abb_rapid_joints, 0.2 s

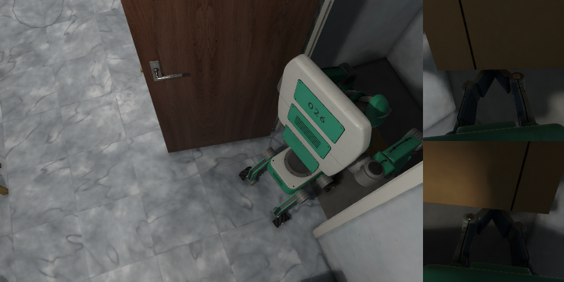R joints 83 0 -9 92 -29 50 -56, 478 -285 282, 55 27 -79, 83 -12 54, 0. L joints 82 -13 6 74 -25 28 -68, 532 55 283, 45 -41 -79, -83 11 -54, 0. Torso joints 12. Base. Camera -847 -310 2311, 23 35 -91, 83 -55 0
T_ROB_R: MoveAbsJ [83.0,-0.5,-9.1,92.1,-29.3,50.3,-56.4], vmax, fine, tool0;
T_ROB_R: g_MoveTo 0.0;
T_ROB_L: MoveAbsJ [81.8,-13.3,5.6,74.2,-25.2,27.7,-67.5], vmax, fine, tool0;
T_ROB_L: g_MoveTo 0.0;
Set_torso [12.0];
Set_base [0.0,0.0,0.0];

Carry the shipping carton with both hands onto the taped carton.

T_ROB_R: MoveAbsJ [83.2,-0.6,-9.0,92.3,-29.3,50.6,-56.4], vmax, fine, tool0;
T_ROB_L: MoveAbsJ [81.9,-13.3,5.8,74.4,-25.4,28.0,-67.5], vmax, fine, tool0;
T_ROB_L: g_MoveTo 0.2;
Set_base [43.2,-12.1,0.0];
